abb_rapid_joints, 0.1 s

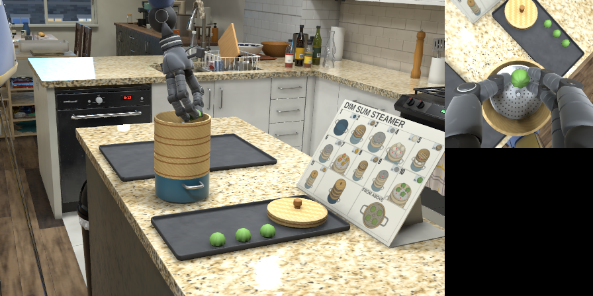R joints 115 36 -128 125 -75 -15 -62, 693 -283 250, 30 -28 -91, -56 -82 6, 28, tips 0 -26 177, 15 25 178, -15 25 178. Torso joints 917. Base. Camera 501 -1705 583, 18 94 -29, 98 -18 3
MoveAbsJ [115.3,36.3,-127.6,124.9,-75.4,-15.1,-62.0], vmax, fine, tool0;
g_MoveTo 28.3;
Set_thumb [0.0,-25.7,176.6];
Set_index [15.2,24.8,178.2];
Set_middle [-15.2,25.4,178.4];
Set_torso [917.3];
Set_base [0.0,0.0,0.0];

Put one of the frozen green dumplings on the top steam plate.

MoveAbsJ [115.0,36.5,-127.7,124.8,-75.2,-15.4,-62.2], vmax, fine, tool0;
g_MoveTo 13.8;
Set_thumb [0.0,-21.6,175.2];
Set_index [15.2,22.5,177.5];
Set_middle [-15.2,21.7,177.5];
